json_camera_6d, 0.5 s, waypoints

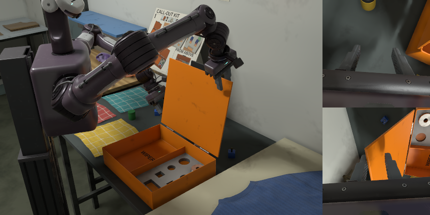R 221 -85 1265, 23 66 72, -74 60 -32, 32. L 31 26 1667, 52 85 7, -55 40 -73, 60. Base. Camera 1646, -6 -89 -45
{"right": {"position": [0.221, -0.085, 1.265], "rotation": [0.636, 0.456, -0.623, -0.738, 0.596, -0.317], "gripper": 0.032}, "left": {"position": [0.031, 0.026, 1.667], "rotation": [0.652, -0.339, -0.678, -0.554, 0.397, -0.731], "gripper": 0.060}, "base": [0.000, 0.000, 0.000]}

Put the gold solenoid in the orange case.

{"right": {"position": [0.213, -0.084, 1.259], "rotation": [0.642, 0.460, -0.614, -0.737, 0.593, -0.326], "gripper": 0.032}, "left": {"position": [0.031, 0.025, 1.666], "rotation": [0.652, -0.339, -0.678, -0.554, 0.397, -0.731], "gripper": 0.060}, "base": [0.000, 0.000, 0.000]}
